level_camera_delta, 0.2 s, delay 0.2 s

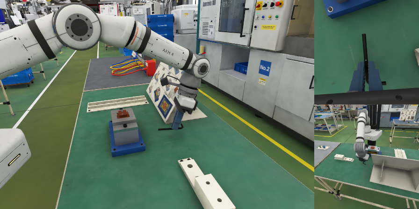R 52 359 618, -32 94 -10, -7 8 99, 6. Base. Camera 405, -2 40 91, 100 4 0

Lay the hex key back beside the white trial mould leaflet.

R497522514509492502494
